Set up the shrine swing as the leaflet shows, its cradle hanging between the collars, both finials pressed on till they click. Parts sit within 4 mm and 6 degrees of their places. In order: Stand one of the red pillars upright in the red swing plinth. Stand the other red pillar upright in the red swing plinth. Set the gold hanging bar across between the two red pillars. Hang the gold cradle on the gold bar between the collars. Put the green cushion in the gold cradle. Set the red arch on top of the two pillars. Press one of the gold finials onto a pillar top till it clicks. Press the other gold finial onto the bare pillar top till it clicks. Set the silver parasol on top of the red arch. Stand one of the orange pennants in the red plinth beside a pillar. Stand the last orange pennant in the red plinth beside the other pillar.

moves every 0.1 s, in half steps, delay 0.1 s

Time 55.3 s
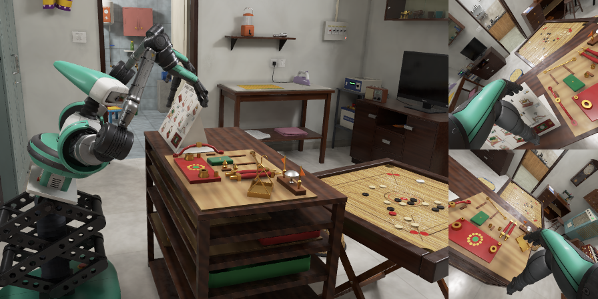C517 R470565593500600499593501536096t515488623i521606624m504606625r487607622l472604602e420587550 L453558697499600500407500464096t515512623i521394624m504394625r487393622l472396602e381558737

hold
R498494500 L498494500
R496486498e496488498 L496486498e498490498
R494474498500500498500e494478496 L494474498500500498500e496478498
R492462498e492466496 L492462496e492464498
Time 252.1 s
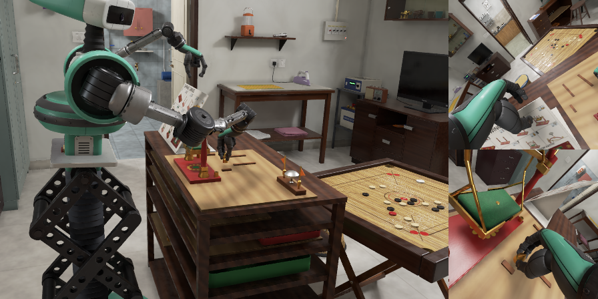C517 R503626645500600501443500582008t515534624i524558625m506556625r490542556l478542551e480575554 L469552708508600503407508464036t515479624i524427626m507428625r490460566l479461560e367545699

hold
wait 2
R500490504500504500500
R500478510500508500500
R504458518500514500500
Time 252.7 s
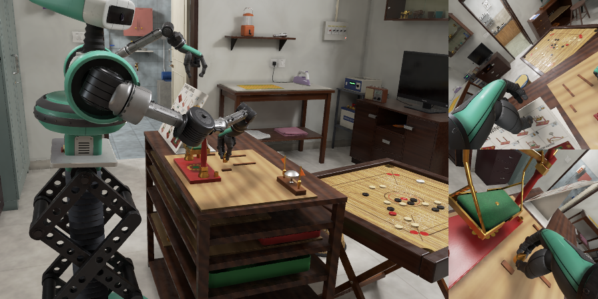C517 R503625645500600500444500583008t515534624i523558626m506556625r490543556l478542551e481574554 L469552708508600503407508464036t515479624i524427626m507428625r490460566l479461560e367545699

R506442526500522500500
R504428530502528500500
R502420534502532500500
R492418532502534500500e514470498
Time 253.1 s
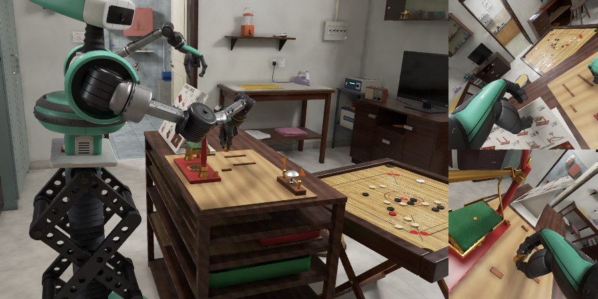C517 R504612651500600501459499591008t515534624i523558626m506556625r490543556l478542551e482570555 L469552708508600503407508464036t515479624i524427626m507428625r490460566l479461560e367545699

R480420528502534500500
R468428520502536498500
R456432518502536498500
R450432516504536500500
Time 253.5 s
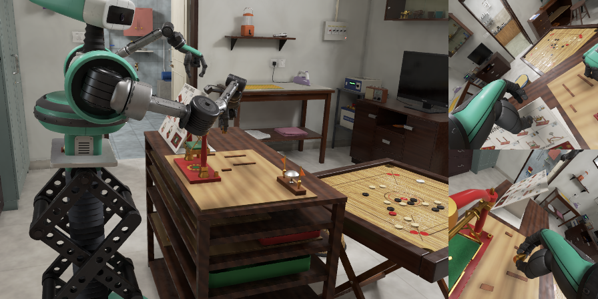C517 R500596657501600502485498599008t515534624i523558626m506556625r490543556l478542551e485565553 L469552708508600503407508464036t515479624i524427626m507428625r490460566l479461560e367545699

R446434514504536500500
R442440512502536500500
R436446510502534500500
R426456506504534502500
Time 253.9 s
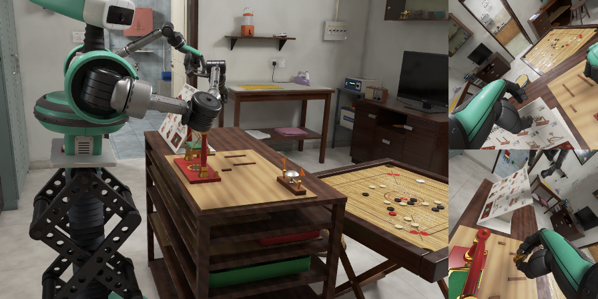C517 R488582660503600504511496599008t515534624i523558626m506556625r490543556l478542551e485561554 L469552708508600503407508464036t515479624i524427626m507428625r490460566l479461560e367545699

R420464502504534502500
R424474498504532500500
R432480498504528500500e496476518
R450486500502520502500e500468512
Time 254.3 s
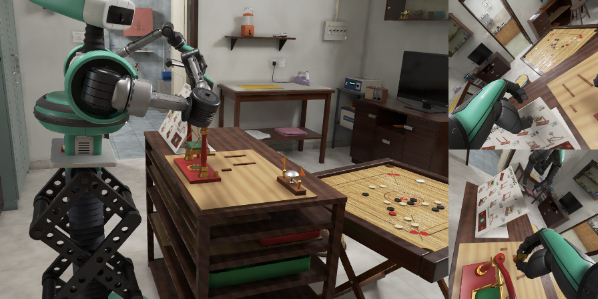C517 R472575660504600507534493594008t515534624i523558626m506556625r490543556l478542551e484559558 L468552708508600503407508464036t515479624i524427626m507428625r490460566l479461560e367545699

R470490500500512502500e500474508
R486496498e500488504
hold
R500500500500500500500
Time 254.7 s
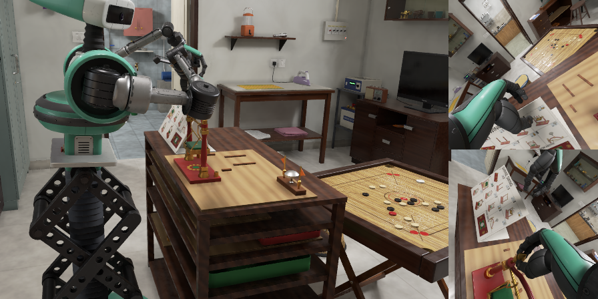C517 R466574660504600507542492591008t515534624i523558626m506556625r490543556l478542551e484555559 L468552708508600503407508464036t515479624i524427626m507428625r490460566l479461560e367545699

hold
hold
hold
Re504492496
R500502498
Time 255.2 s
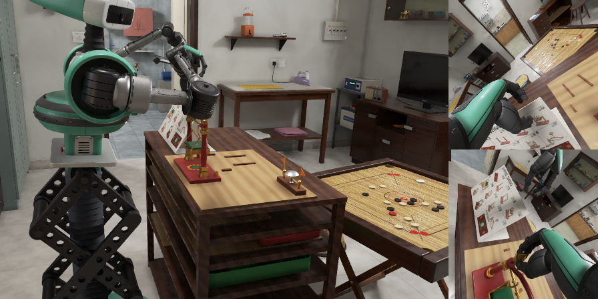C517 R466574660504600507542492591008t515534624i523558626m506556625r490543556l478542551e485554559 L468552708508600503407509464036t515479624i524427626m507428625r490460566l479461560e367545699

R502504498e506486494
R500504500e506486492
R500506500502500500500e504492494
R500510498
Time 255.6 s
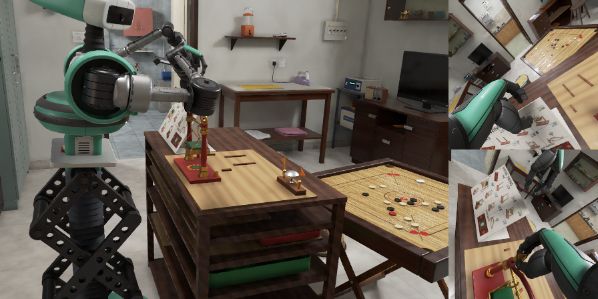C517 R466575660504600507541492591008t515534624i523558626m506556625r490543556l478542551e486552558 L469552708508600503407509464036t515479624i524427626m507428625r490460566l479461560e367545699

R502510498
R500512500
R500512500
R498512500
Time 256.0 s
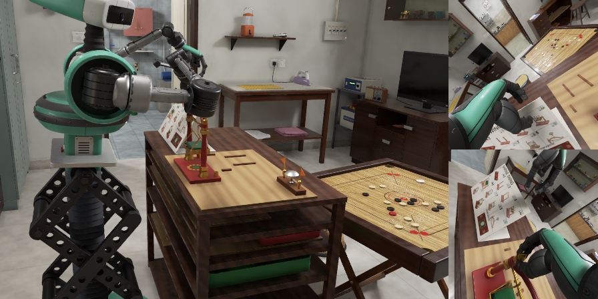C517 R466578660504600508542491591008t515534624i523558626m506556625r490543556l478542551e486554557 L469552708508600503407508464036t515479624i524427626m507428625r490460566l479461560e367545699

R498508500
R500506500
hold
R500500498
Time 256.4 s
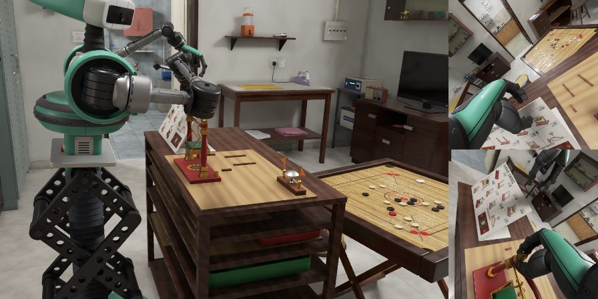C517 R466579660504600508541491591008t515534624i523558626m506556625r490543556l478542551e486554557 L469552708508600503407508464036t515479624i524427626m507428625r490460566l479461560e367545699

hold
hold
R500498500t500515495
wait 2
R500502500
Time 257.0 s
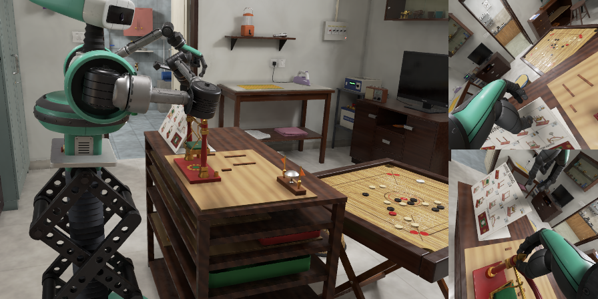C517 R466579660504600508541491591008t514534624i523558625m506557625r490543556l478542551e486554557 L469552708508600503407508464036t515479624i524427626m507428625r490460566l479461560e367545699

R500504500
R500508500
R500514498
R500520498
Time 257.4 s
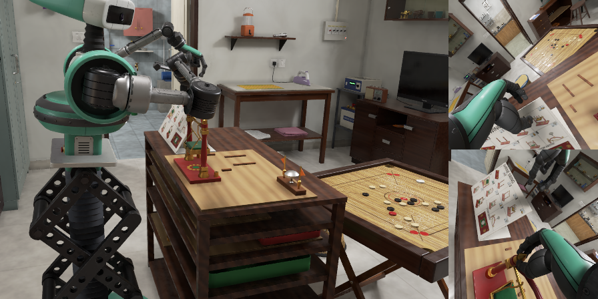C517 R466580660504600508541491591008t514534624i523558625m506557625r490543556l478542551e486555556 L468552708508600503407509464036t515479624i524427626m507428625r490460566l479461560e367545699

R500524500
R502526500
R502528500t503516495
hold
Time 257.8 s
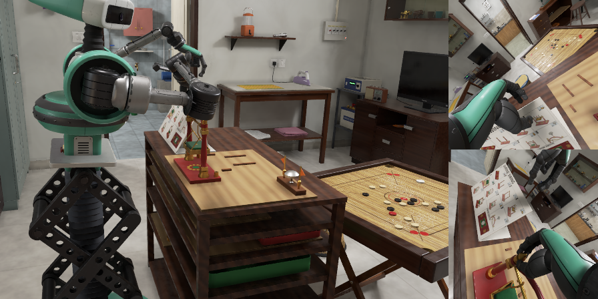C517 R466580660504599509541490591008t514534624i523558625m506557625r490543556l478542551e486556556 L468552708508600503407509464036t515479624i524427626m507428625r490460566l479461560e367545699

hold
R502524500
R502520500
R502514500
R502506500
R502500500
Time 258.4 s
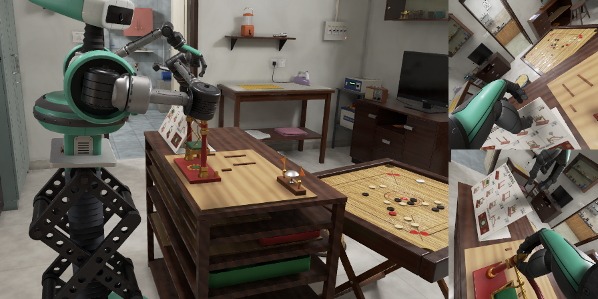C517 R466580660504600509541491591008t514534624i523558625m506557625r490543556l478542551e486555556 L468552708508600503407509464036t515479624i524427626m507428625r490460566l479461560e367545699

R502494500
R500492500
R500490500
hold
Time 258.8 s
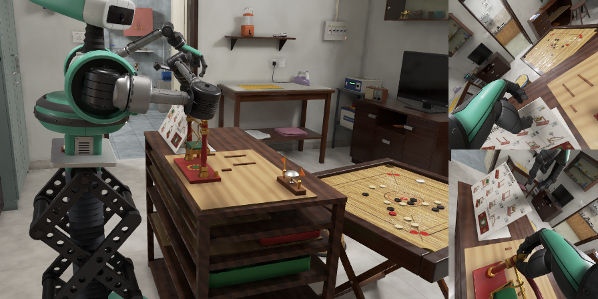C517 R466579660504600508541492591008t514534624i523558626m506557625r490543556l478542551e486555557 L469552709508600503407508464036t515479624i524427626m507428625r490460566l479461560e367545699

R498494498
hold
R500496500
hold
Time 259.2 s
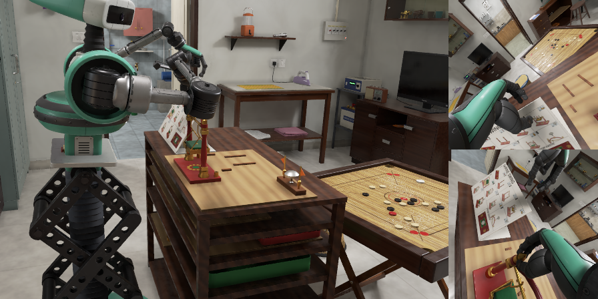C517 R466579660504600508541491591008t514534624i523558626m506557625r490543556l478542551e486555557 L469552708508600503407509464036t515479624i524427626m507428625r490460566l479461560e367545699

hold
hold
R498498500
R498500500
R500502500
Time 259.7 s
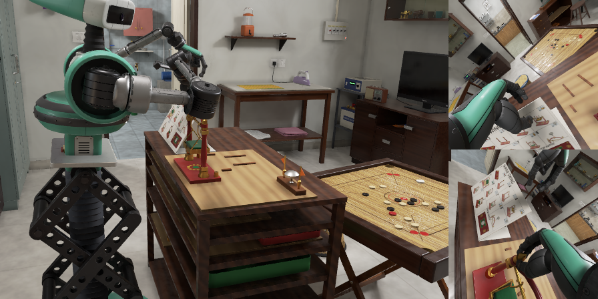C517 R466579660504600508541491591008t514534624i523558626m506557625r490543556l478542551e486555557 L469552708508600503407508464036t515479624i524427626m507428625r490460566l479461560e367545699

R500502498
R500502498
R500502498t501512496i499494498m500494497
Rt500504499i500498499m500498499
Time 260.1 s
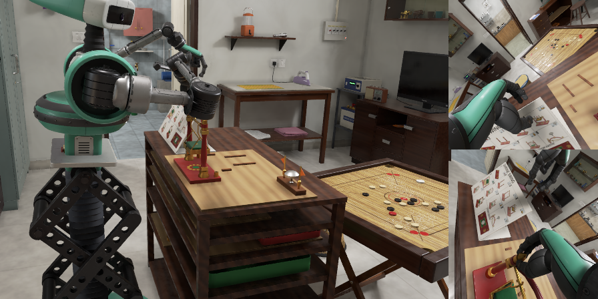C517 R466580660504600508541491591008t514534624i524558626m506557625r490543556l478542551e486555557 L469552708508600503407508464036t515479624i524427626m507428625r490460566l479461560e367545699

Rt500499500i500501500m500501500
Rt500499500i500501500m500501500
Rt500498500i499502500m500502500
Rt500498500i499502500m500502500
Rt500494500i499507500m500507500r500499502l500499501
Rt501491500i500509499m500511499r500497503
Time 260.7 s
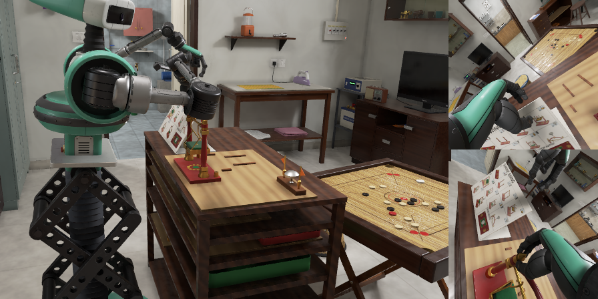C517 R466580660504600508541491591014t514531624i523561626m506560626r490543556l478542551e486555556 L469552708508600503407508464036t515479624i524427626m507428625r490460566l479461560e367545699

Rt501494500m500509499r500498506l501498505
Ri501504500r500499504l501499504
Rr500500503l501499506
R498496500r500500502
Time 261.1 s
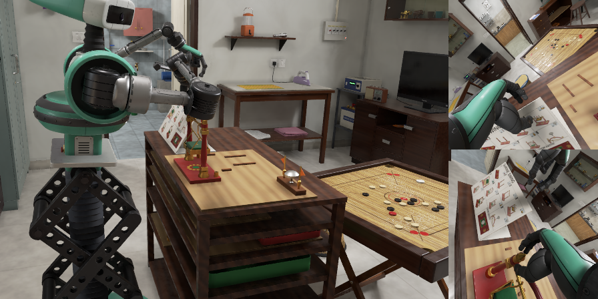C517 R466579660504600508541491591030t515524624i524570625m506570625r490540561l478540555e486555556 L469552708508600503407508464036t515479624i524427626m507428625r490460566l479461560e367545699

R498488500r500500502l500499504
R500476500r500500502l500500502
R500466500r500500502l500500501
R500460500r500500502
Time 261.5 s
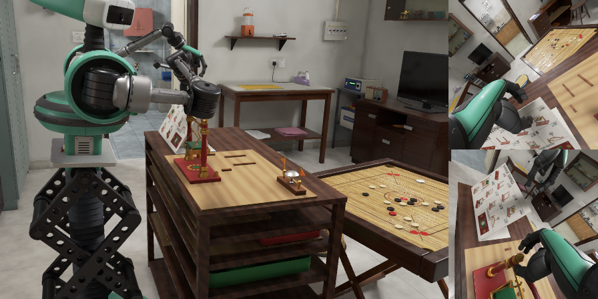C517 R466576660504600508541491591031t515524624i524570626m506570625r490540564l478539559e486553557 L469552708508600503407508464036t515479624i524427626m507428625r490460566l479461560e367545699

R500460500r500500502
R500468500
R500476500
R500488498
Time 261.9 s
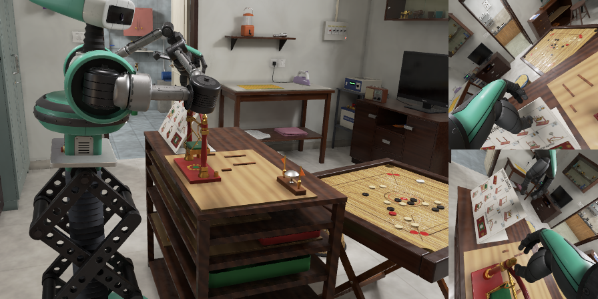C517 R466569660504600508541491591031t515524624i524570626m506570625r490540566l478539559e485550559 L468552708508600503407509464036t515479624i524427626m507428625r490460566l479461560e367545699

hold
R500498500
hold
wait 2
R512500498t500494501i500506500m501506501
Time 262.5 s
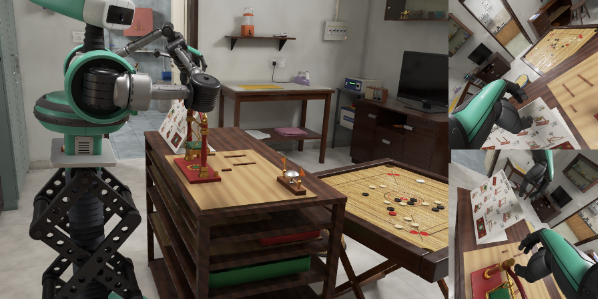C517 R466568660504600508541491591031t515524624i524570626m506570625r490540566l478539559e485550559 L469552708508600503407508464036t515479624i524427626m507428625r490460566l479461560e367545699

R528500494t500488501i500512500m501512501
R550500488t500483500i500516500m500516500e514498474
R570504482500502500500i500512500m500512500
R584510472
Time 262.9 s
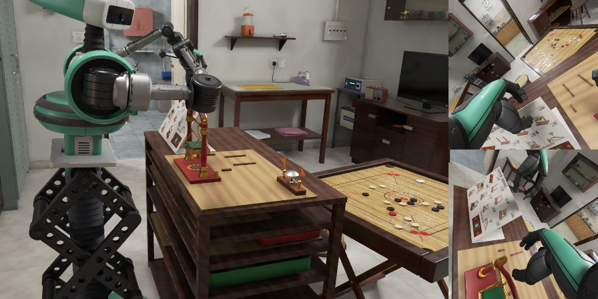C517 R476568658504600508542491590061t515509625i524585626m506585625r490540566l478539559e488550554 L468552708508600503407509464036t515479624i524427626m507428625r490460566l479461560e367546699

R590518462498504500500
R590528454498506500500
R586534448498506500500
R584538444498506502500
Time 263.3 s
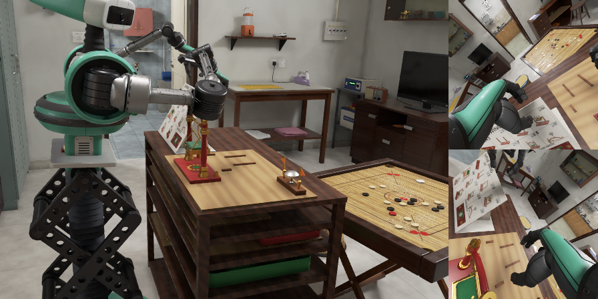C517 R495574648504600506545493589065t515507624i524587626m506587626r490540566l478539559e491554543 L469552708508600503407509464036t515479624i524427626m507428625r490460566l479461560e367545699

R584538442498508502500e510516440
R586538442498508502500
R584538444498508500500
R584538444498508500500
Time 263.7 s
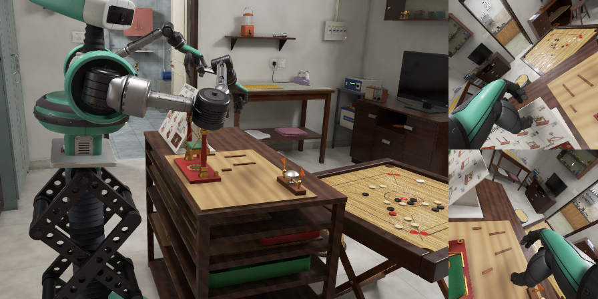C517 R513582636503600505550495586065t515507624i524587626m506587626r490540566l478539559e493558531 L469552708508600503407509464036t515479624i524427626m507428625r490460566l479461560e367545699

R584538444498506500500
R584540444496506502500
R584538444498508502500
R584538444498508500500
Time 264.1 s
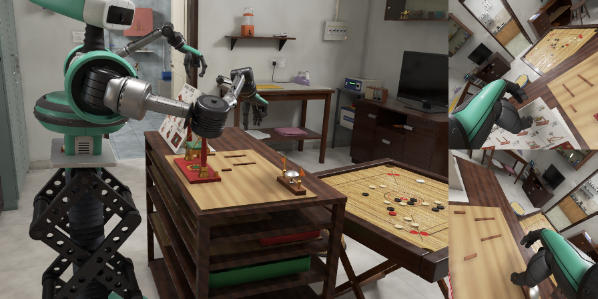C517 R532591624502600503554497584065t515507624i524587626m506587626r490540566l478539559e492561523 L469552708508600503407509464036t515479624i524427626m507428625r490460566l479461560e367545699

R584538442498508500500e498502478
R582538444498508500500e500498484
R580542444498508500500
R572552448498508502500
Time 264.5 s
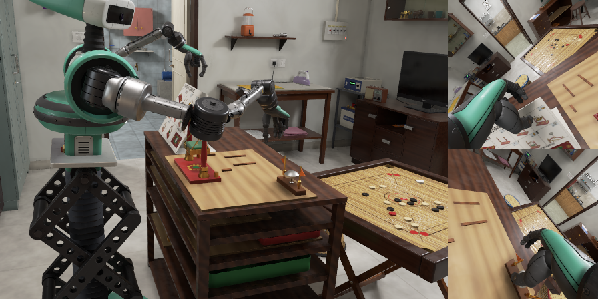C517 R549600612501600501559499581065t515507624i524587626m506587626r490540566l478539559e492562519 L468552708508600503407508464036t515479624i524427626m507428625r490460566l479461560e367545699

R566556452498508502500
R554558458498506500500
R540556464498506498500
R526544474
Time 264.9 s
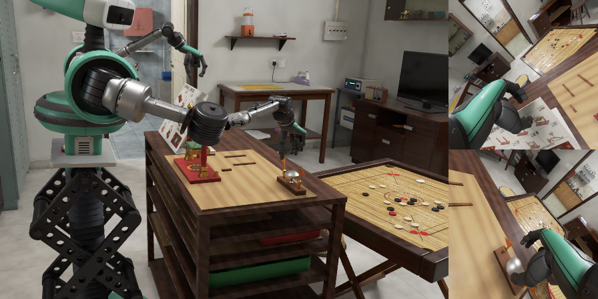C517 R561612602500600499563500578065t515507624i524587626m506587626r490540566l478539559e491565520 L469552708508600503407509464036t515479624i524427626m507428625r490460566l479461560e367545699

R514526484498504500500
R506512494
R502504498
hold
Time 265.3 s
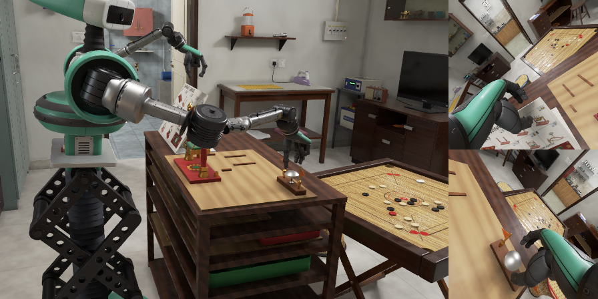C517 R564616600500600499564501577065t515507624i524587626m506587626r490540566l478539559e491566521 L469552708508600503407509464036t515479624i524427626m507428625r490460566l479461560e367545699

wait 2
R500506500
R500516500
R500528500502498500500
R500534500
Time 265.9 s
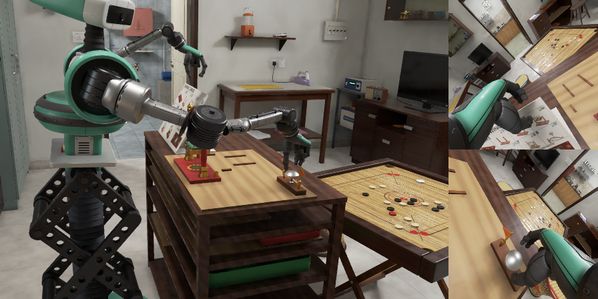C517 R564619600500600499564501577065t515507624i524587626m506587626r490540566l478539559e490567521 L469552708508600503407509464036t515479624i524427626m507428625r490460566l479461560e367545699

R500534500
R500530502
R500520502
R500512500
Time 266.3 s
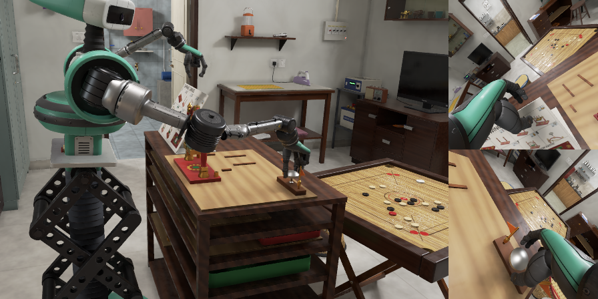C517 R564626601500600499564500577065t515507624i524587626m506587626r490540566l478539559e489570523 L469552708508600503407508464036t515479624i524427626m507428625r490460566l479461560e367545699

hold
hold
Rt500504500i500498500m500497500
Rt500506500i500496500m500495500
Rt500506500
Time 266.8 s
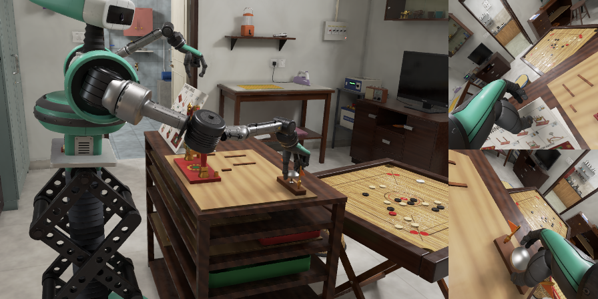C517 R564626601500600499564500577060t515509624i524585626m506585626r490540566l478539559e489570523 L469552708508600503407509464036t515479624i524427626m507428625r490460566l479461560e367545699

Rt500505500i500496500m500495500
Rt500504500i500496500m500495500
Rt500504500i500495500m500494500
Rt500504500i500495500m500494500
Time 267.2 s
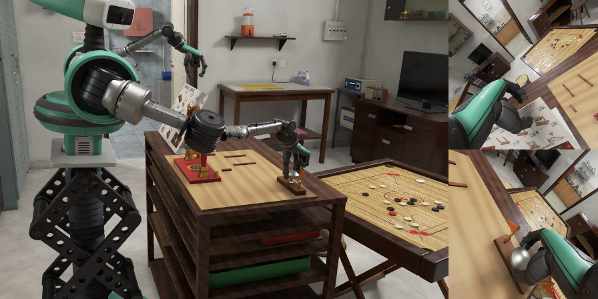C517 R564626601500600499564500577050t515514624i524580626m506579626r490540566l478539559e489570523 L469552708508600503407508464036t515479624i524427626m507428625r490460566l479461560e367545699

Rt500499500i500495500m500499500
Ri500494500
Rt500501500i500499500m500498499
Rt500507500i499499500m500496499r500500499
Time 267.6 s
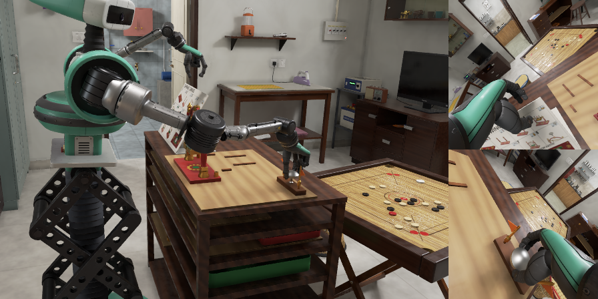C517 R564626601500600499564500577049t515513624i524576626m506577626r490540566l478539559e489570523 L469552708508600503407508464036t515479624i524427626m507428625r490460566l479461560e367545699

Rt501512499i499497499m500494499r500500497l501500498
Rt501514499i499495499m500494499
Rt501512498r500500497l501500497
Rt501513498i500494499m500493498r500500497
Rl501500498
